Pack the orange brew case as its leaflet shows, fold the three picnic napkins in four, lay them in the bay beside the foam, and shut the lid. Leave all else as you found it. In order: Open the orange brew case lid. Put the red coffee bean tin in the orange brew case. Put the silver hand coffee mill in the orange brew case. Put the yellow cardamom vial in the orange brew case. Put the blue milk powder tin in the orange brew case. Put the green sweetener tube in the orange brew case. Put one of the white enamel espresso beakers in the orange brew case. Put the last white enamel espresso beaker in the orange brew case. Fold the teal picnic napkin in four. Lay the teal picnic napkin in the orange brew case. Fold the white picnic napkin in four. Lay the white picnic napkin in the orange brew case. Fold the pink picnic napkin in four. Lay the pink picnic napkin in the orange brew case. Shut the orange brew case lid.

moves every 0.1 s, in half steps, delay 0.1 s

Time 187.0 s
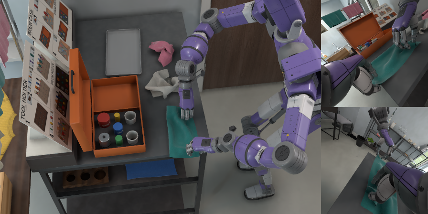C554 R531925550500600500504500400035t515521624i521571625m504572625r488568622e560866639 L538925500482597513596521479032t515477625i521430625m504430625r488431622e612841443

hold
Ri500499500
Rm500499500
hold
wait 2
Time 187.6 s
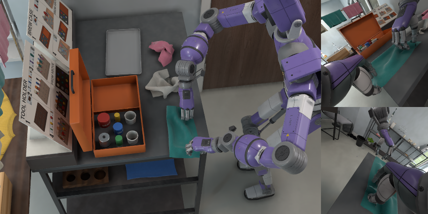C554 R531925550500600500504500400034t515522624i521571625m504571625r487572621e560866639 L538925500482597513596521479031t515476625i521431625m504431625r488430622e612841443

hold
R500486500 L504488496
R499468499t500498500i500503500m500503500r500503500 L508474488
R496448496 L509456473
R494438492500498500500t500497500m500503500e483470501 L507444463500502500500
R489450476t500493500i500507500m500507500r500507500e480474484 L497448462497510497500
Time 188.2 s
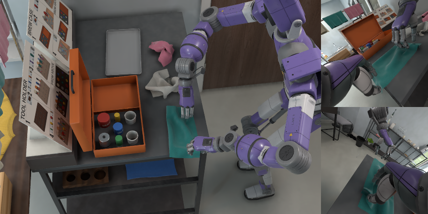C554 R530918549500600500504500400038t515520624i521574626m504574625r487575621e558862639 L540919496482597513596521479031t515476625i521431625m504431625r488430622e618835440

R483468462500496500500t500488500i500512500m500512500r500512500 L488458466493518496500
R483482454t500484500i500516500m500516500r500516500 L483464471491524495500
R481482453500496500500t500487500i500512500m500513500r500512500 L483464471490524493500
R483482454m500507500 L483464471490522493500e486454500
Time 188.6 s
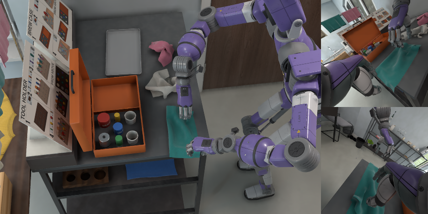C554 R527911542500600500506500400065t515507624i521588626m504587625r487588621e554860631 L538910489486598510592517466031t515476625i521431625m504431625r488430622e618826439

R482482455500496500500 L482464472491522495500e487462502
R482484455 L483464471491522495500e490464502
R482482455499496501500 L484464474491522495500e492476503
R489488471 L490476485496516496500
